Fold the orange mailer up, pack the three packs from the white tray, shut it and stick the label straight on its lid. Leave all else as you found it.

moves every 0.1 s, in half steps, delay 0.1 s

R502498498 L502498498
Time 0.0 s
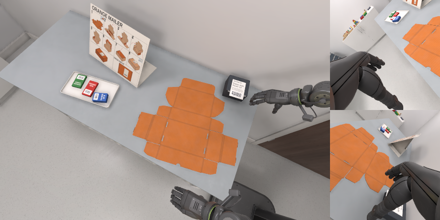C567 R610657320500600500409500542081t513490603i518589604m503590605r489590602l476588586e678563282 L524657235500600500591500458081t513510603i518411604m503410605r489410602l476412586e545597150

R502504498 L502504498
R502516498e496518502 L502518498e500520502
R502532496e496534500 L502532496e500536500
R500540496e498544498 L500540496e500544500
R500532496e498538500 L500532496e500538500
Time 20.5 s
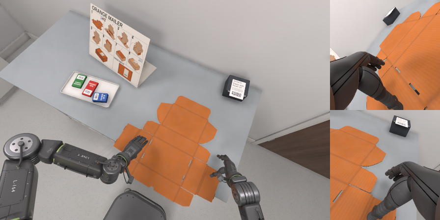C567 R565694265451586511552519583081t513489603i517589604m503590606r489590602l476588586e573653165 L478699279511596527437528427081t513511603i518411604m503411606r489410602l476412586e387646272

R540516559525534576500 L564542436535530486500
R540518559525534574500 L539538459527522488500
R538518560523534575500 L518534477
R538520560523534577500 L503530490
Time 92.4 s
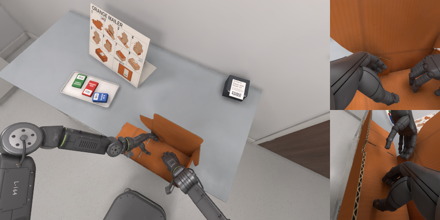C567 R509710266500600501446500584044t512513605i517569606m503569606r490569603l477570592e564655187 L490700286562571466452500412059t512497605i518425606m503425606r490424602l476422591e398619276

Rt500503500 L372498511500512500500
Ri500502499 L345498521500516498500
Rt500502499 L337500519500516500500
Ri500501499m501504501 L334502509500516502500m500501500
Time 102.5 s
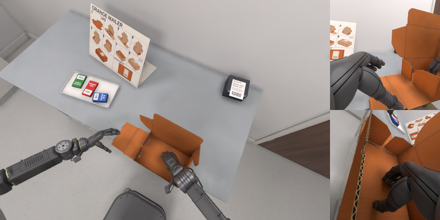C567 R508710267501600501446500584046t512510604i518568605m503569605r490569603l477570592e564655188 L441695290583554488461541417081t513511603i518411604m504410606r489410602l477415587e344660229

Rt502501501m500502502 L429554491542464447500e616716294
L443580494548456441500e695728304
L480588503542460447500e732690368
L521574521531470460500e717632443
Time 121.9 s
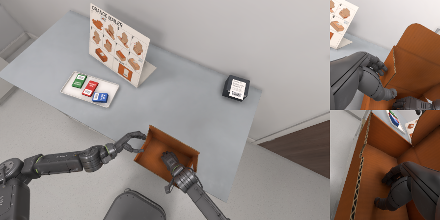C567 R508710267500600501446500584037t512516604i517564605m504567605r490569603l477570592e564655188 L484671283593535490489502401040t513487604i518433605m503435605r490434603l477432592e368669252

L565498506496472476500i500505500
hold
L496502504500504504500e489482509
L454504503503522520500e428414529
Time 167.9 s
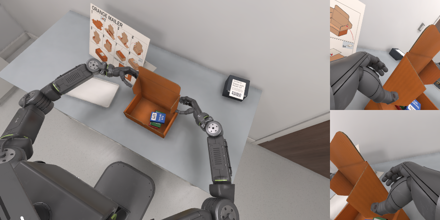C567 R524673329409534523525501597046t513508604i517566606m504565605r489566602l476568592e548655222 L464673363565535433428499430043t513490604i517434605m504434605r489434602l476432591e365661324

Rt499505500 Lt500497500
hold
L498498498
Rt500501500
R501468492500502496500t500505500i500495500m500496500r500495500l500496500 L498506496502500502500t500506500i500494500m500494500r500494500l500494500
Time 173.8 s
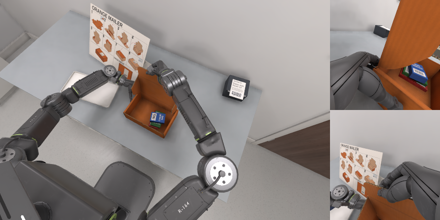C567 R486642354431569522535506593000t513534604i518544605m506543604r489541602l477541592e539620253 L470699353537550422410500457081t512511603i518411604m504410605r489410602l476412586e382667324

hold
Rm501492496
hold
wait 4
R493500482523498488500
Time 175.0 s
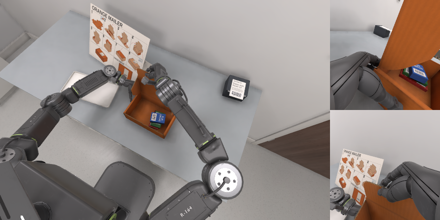C567 R485642351442570540533475591000t514535604i518545606m501542604r489539601l477541592e543623248 L470699353537550422410500457081t512511603i517411604m504410605r489410602l476412586e382667324

R491504487574498461500i497472483r501496498
R489508487572498463500
R491512485568500465500t502535476i497469482r501499500
R491520485562500470500e487620481
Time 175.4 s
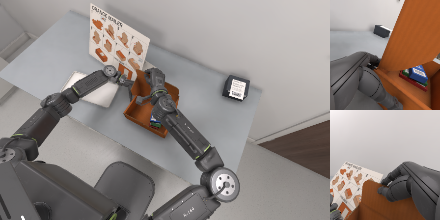C567 R484642350455561565522437575000t516537603i518547607m502541603r490537600l477541592e544640245 L470699353537550422410500457081t512511603i517411604m504410605r489410602l476412586e382667324

R493526486554500472500t500534477i497467481e479618479
R495536492548500475500t499533477i497467480r500499499e471616480
R496544496543500477500
R498554502541500479500t497532478r500498499
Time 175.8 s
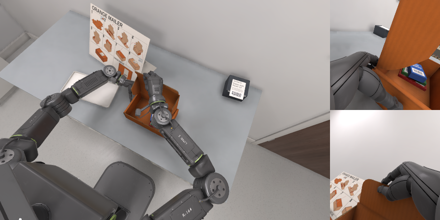C567 R483644348462547580511417554000t517539602i518549607m502542604r490537600l477541592e541656241 L470699353538550422410500457081t512511603i517410603m504410605r489410602l476412586e383667324

R500560504537500481500t502533476i497470485r500498499 Li501501501
R500564504533502484500
R500562504529502484500t502526483i498477490m503493496r501497498
R500550502t500510496i499492498m501497499r501497499 Li501503501
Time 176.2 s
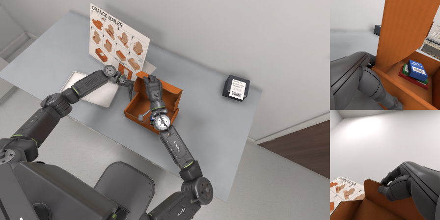C567 R484651349467534588502407536000t516538603i518548607m501545605r489542602l477541592e531676237 L470699353538550422410500457081t512511603i517409603m504410605r489410602l476412586e383667324

Rt500500499i500501500m500499500r501497499 Li501504501
Rt500500499i500502500m499499499r501497499l500502500
Rt500501499i500504500m499500499r501498498
Rt500502498i500507500m500501499r501500499l501502500 Li501505502
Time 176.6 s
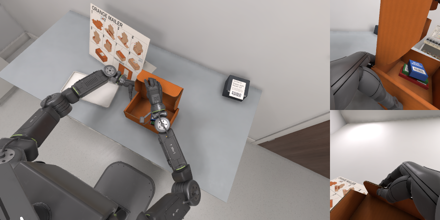C567 R484655349468531590500405532001t516534604i518547607m501546604r489544603l477543592e525682236 L470699353538550422410500457081t512511603i518409603m504410605r489410602l476412586e383667324

Rt500498499i500511500m500505500r500503499l501506500
Rt498490500i500513497m500510500r500510499l500513500 Li501506502
Rt497488501i500508497m501511500r500510499l500511500 Li501507502
Rt497491501i500502498m503509500r501509498l500506499 Li500506501
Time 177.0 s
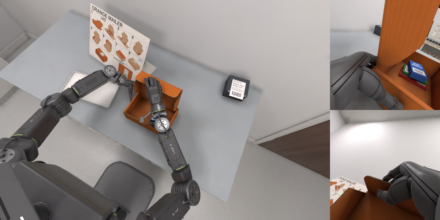C567 R484655349468531589500406533017t515527603i518558605m501555604r489553602l477553593e525682236 L470699353538550422410500457081t512511603i518412604m504410605r489410602l476412586e383667324

R498498498498500502500t498495501i500499500m502503501r501507500l500506499 Li500506501
R489488485487500509500t499492501i500504501m502505501r500509501l500510499 Li500505501
R482478469473500516500t500488501i500510501m501509501r500511501l500513500 Li500507502
R475462456471500516500i500509500l500511500
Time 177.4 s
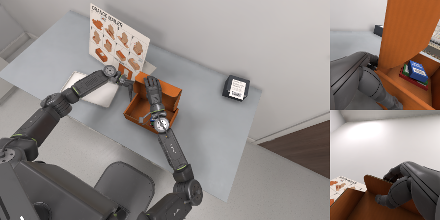C567 R482654348467534588503407537032t513518605i518562606m503562605r490563602l477563592e531677236 L470699353537550422410500457081t512511603i518416605m504410605r489410602l476412586e383667324

R475454452471502516500l500506500 Li499506501
R479440461461504521500m500502500l500503500e559384520 Li499505501
R486430477446506532500i500501500e551360537 Li499504501
R498426494430508539500
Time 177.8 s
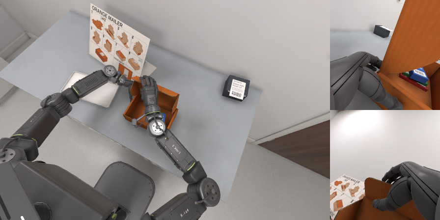C567 R479646342463547581515417554044t513511605i518567605m504568605r490568602l477570592e541659239 L470699353537550422410500457081t512511603i517421606m504410605r489410602l476412586e383667324

R506428506421510541500 Li500503501
R516438523417510544500 Li500502500
R525452538417512544500 Li500501500
R534480556419512546500
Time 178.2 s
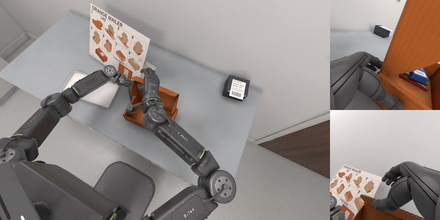C567 R481637344454566559535453581044t513511605i518568605m504568605r490568602l477570592e544636246 L470699353537550422410500457081t513511603i517422607m504410605r489410602l476412586e383667324

R541508567419512546500 Li500499500
R543530573419512546500 Li500499500
R541540571425510545500 Li500495499
R527530550444508534500 Li500491498
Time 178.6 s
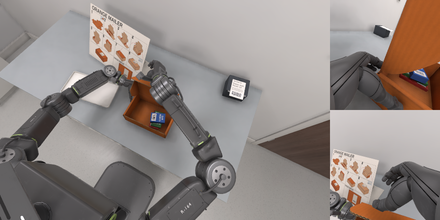C567 R487640355439573531546501589044t513511605i518568605m504568605r490568602l477570592e538628255 L470699353537550422410500457081t513511603i517420606m504410605r489410602l476412586e382667324

R514518527 Li500491498
Re485492517
hold
hold
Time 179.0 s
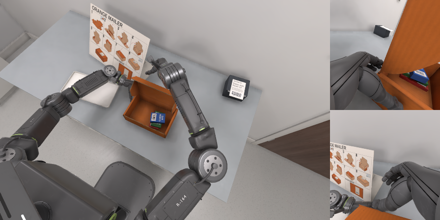C567 R489642358433571522547518586044t513511605i518568605m504568605r490568602l477570592e534627259 L470699353537550422410500457081t513511603i518411604m504410605r489410602l476412586e382667324

hold
hold
R479516463502492498500t500501500i500499500m500499500r500499500l500499500 L498498496
R459532435504486498500 L495498492
R455542425504486498500 L493498488
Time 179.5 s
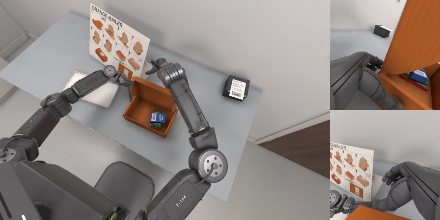C567 R488643356433571522546517587044t513511605i518567605m504568605r490568602l477569592e536628257 L470699353537550422410500457081t512511603i518411604m504410605r489410602l476412586e382667324

R466544436504492498500 L493498486
R477542451508496497500
R481544459512498495500t499500500
R483544463514498495500
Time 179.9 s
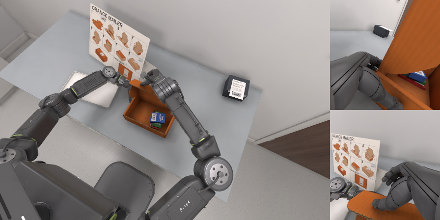C567 R482650347433571521543513590042t514512605i518567605m504567605r490567602l477569592e540633252 L469699352537550422410500457081t512511603i518411604m504410605r489410602l476412586e380668324

R484544467516498493500
R484546467521500491500
R484546465527500488500t496500499e514534471
R481548461533500486500e514546465
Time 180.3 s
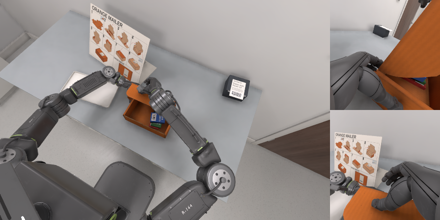C567 R480657342436572528543503590044t515511605i518567605m504567605r490567602l477569592e543638247 L469699352537550422410500457081t512511603i518411604m504410605r489410602l476412586e380668324

R479548457539500481500t495502499
R477548451545498479500t494503500
R474548448553500476500
R474546448556500474500t493505500
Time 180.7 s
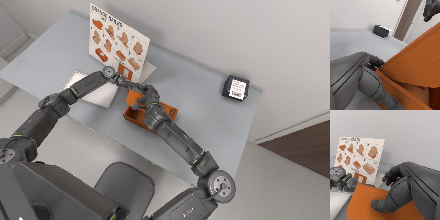C567 R477663336443571542541480589045t516509604i518567605m504567605r490567602l477569592e544647241 L469699352537550422410500457081t512511603i518411604m504410605r489410602l476412586e380667324

R474546448558500474500t492505500
R477546451559500476500e480606439
R479546455555500478500t494504499e476598440
R486536467541500483500t494504499
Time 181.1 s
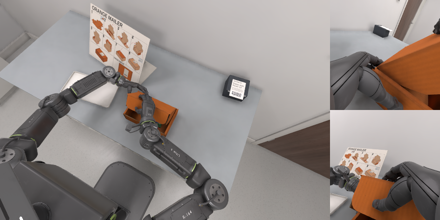C567 R473670329453562562536449578043t513511605i518567605m504567605r490567602l477569592e542663232 L469699352537550422410500457081t512511603i517410604m504410605r489410602l476412586e380667324

hold
hold
Rl500499500
Li501501500
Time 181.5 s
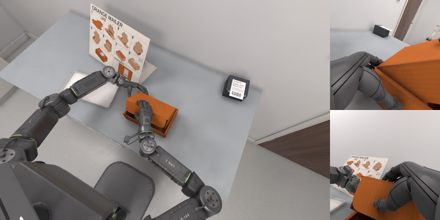C567 R472673326456556570532437571042t511512604i518567605m504567605r490567602l477569592e540668228 L469699352537550422410500457081t512511603i517410604m504410605r489410602l476412586e380667324

hold
R496506500506502500500t497502500i500501500m500501500r500501500l500501500
R484518499516502497500
R478530498522502497500
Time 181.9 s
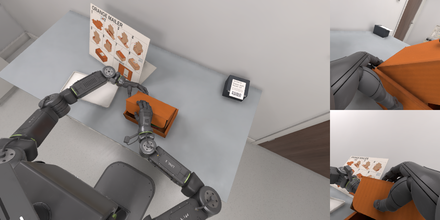C567 R471674326456555571533435569043t510512604i518567605m504568605r490568602l477569592e539670228 L469699352538550422410500457081t512511603i518411604m504410605r489410602l476412586e380667324

R477540492524502494500t499502500l500501500
R483544491520502495500
R489546491516500495500
R490544495508500497500t501503500
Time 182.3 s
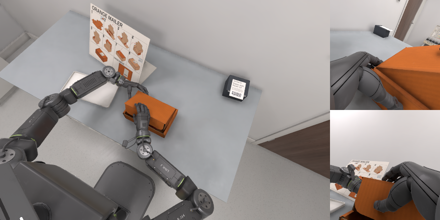C567 R469680324459548577531427561045t510511605i518568605m504568605r490568602l477570592e534679224 L469699352538550422410500456081t512511603i517411604m504410605r489410602l476412586e380667324

R488542499500500500500t501503499
R488536503485500509500e493504509
R492528505465498520500t501503499e510480525
R502522496452498527500t501501500 Li502502501
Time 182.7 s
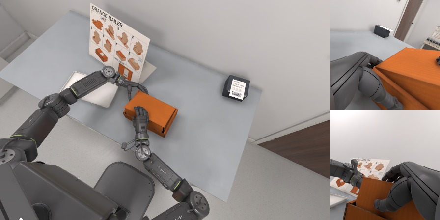C567 R467684323458551575533431565042t511513604i518568605m504568606r490570602l477571592e533680224 L469698352538550422410500456081t512511603i516410604m504410605r489410602l476412586e380667324

R509522481446498530500t501500501l501499500
R518514469453498523500t501499501r499498500
R524518466465498516500l500499500 Li501501500
R526524474477498510500t501498500r499497500l499498500
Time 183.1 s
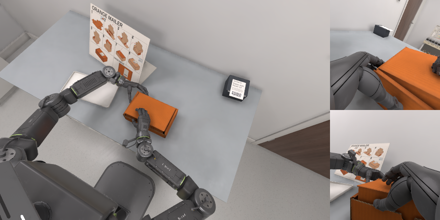C567 R469688320450562560540455580043t512512605i518568605m504568606r490570602l478571592e538674224 L469699352538550422410500457081t512511603i519412605m504410605r489410602l476412586e380668324

R523528484484500507500l499499500 Li499499499
R517524491490500505500t500499500
R510516495
R504506498496500502500
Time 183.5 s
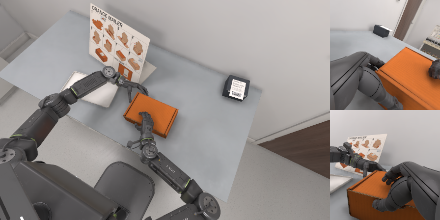C567 R472692318447564556541461583045t513511605i518568605m504568606r490568602l477570591e540672222 L469699352537550422410500457081t512511603i518415606m504410605r489410602l476412586e380668324

Rr499498501
Rr498497501
hold
hold
hold
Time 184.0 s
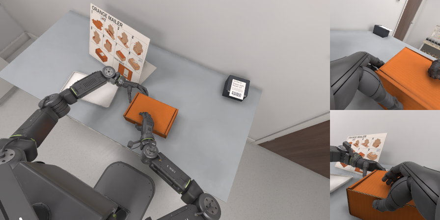C567 R472692318447564556541462583045t513511605i518568605m504568606r490568602l477570591e540672222 L469699352537550422410500457081t512511603i517414605m504410605r489410602l476412586e380668324

Rr497497500
hold
hold
Rr497497499
hold
Rr497497499
R502504498
Rr496496500
hold
hold
hold
hold
hold
hold
Rr498495501
hold
hold
hold
hold
hold
Rr497495499
hold
hold
hold
hold
Rr498495500
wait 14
Rr498494499
hold
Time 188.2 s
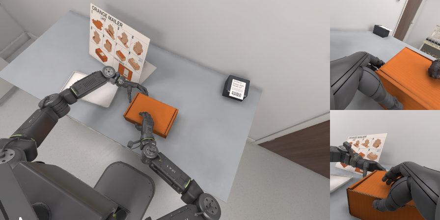C567 R472692318447564556541462583045t513511605i518568605m504568606r490568602l477570591e540672222 L469699352537550422410500457081t512511603i518413605m504410605r489410602l476412586e380668324

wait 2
R502504496 L500498500
R499494490 L495496512
R503478482t500503500i500497500m500497500r499494500l500496500e512484497 L484492525t500492502i500503501m500503500r500503500l500502501
R532442470498502496500t500505500i500495500m500495500r500494500l500494500e535450482 L457480539t500487502i500508501m500508500r500509500l500506503
R570410465499504492500i500495500m500495500r501496500l500494500e556412462 L427466545504502504500t500484501i500511500m500512500r500512500l500509504
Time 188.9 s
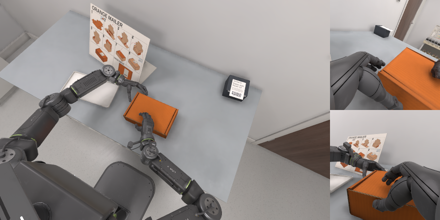C567 R473689316448565555542463583040t513513605i518565605m504566606r488563602l477566592e542670221 L467698355537550422410500457078t513505604i518416606m504413605r489413602l477414587e381666324

R617410480499508480500t500505500i500495500m500495500 L404450539525510514500t500488500m500512500r500512500
R651434504496512470500t500505499m500498499 L397440521550518527500t500491499m500512500r500512500l500505503e417432518
R672462526495516462500t501519495i499490498m500495498 L398432497569526535500i500506499m500512500r500512500l500508502e397420513
R681480540493518458500t500504499i500497499m500498499 L400428477579530541500t500494500i500506500m500507500r500505500l500511502
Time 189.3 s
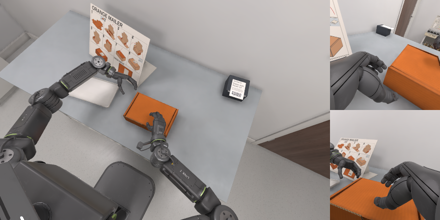C567 R494678315460572557541459582027t513521604i518559605m504561605r489561602l477563592e550654213 L451690360526568432407499463052t513492604i517425605m504428605r489428602l476423591e370658327

R684488546495518458500t500497501i500501500m500500501 L401426461581532543500t501487499i500507500m500501499r500504500l500508501
R686492547495518458500 L402426451583532542500t500498500i500502500m500502500r500502500l500502500
R686494547495518456500 L404426446581532543500t500500501i500502500m500501500r500503500l500502500
R686494547495520456500 L408432446577530541500t501486497i500510499m500507499e414420472
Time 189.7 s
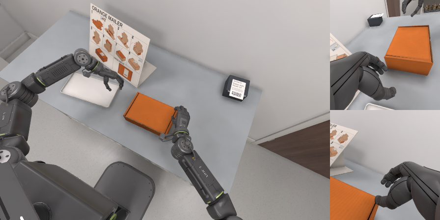C567 R524677322482580557538453579029t513519605i518560605m504561606r489561602l477563592e553645210 L435680355499594467403491477042t513486604i517431605m504432605r489433602l477430592e352645325

R684494550493520456500e504470526 L433450460556522530500t500501500i500502500m500502500e440438478
R682496550493520456500e502474534 L460472477533514518500t500492499i500505500m500503500
R670496547493520456500e499482544 Lt499509501i500497501m500499501
R651498542495518458500e497490542 Li500499500
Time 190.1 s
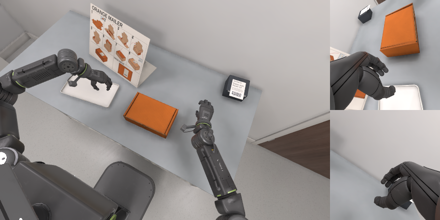C567 R553677330506584554534447578030t513518605i518560605m504561606r489561602l477563592e553641214 L426674352484598492403483483032t513480604i517436605m504435605r489434602l477432592e344638322

R604498529496514468500
L500498496
hold
hold
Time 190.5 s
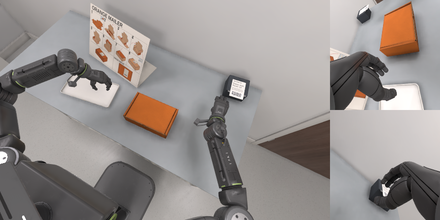C567 R567677333520583552532445577030t513518605i518560605m504561606r489561602l477563592e553640218 L426674352484598492403483483039t512487604i517435605m504435605r489434602l477432592e344638322

hold
hold
hold
B500499500
B503491502
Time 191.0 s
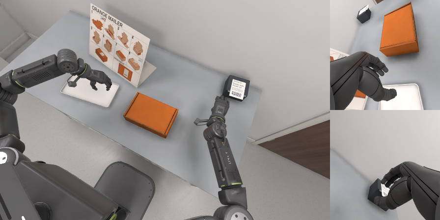C567 R567677333521583551532444577030t513518605i518560605m504561606r489561602l477563592e553640218 L426674352484598492403483483039t512487604i517435605m504435605r489434602l477432592e344638322

B508478505
B513463508
B517452510
B519446511
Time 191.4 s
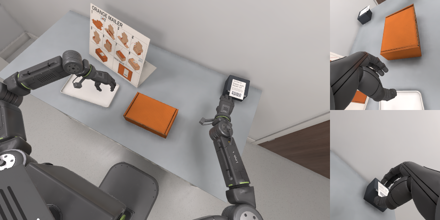C567 R578677334520583552530444577030t513518605i518560605m504561606r489561602l477563592e566640219 L437674350484598492403483481039t512487604i517435605m504435605r489434602l477432592e356638318

B518448510
B515457509
B510471506
B505487503
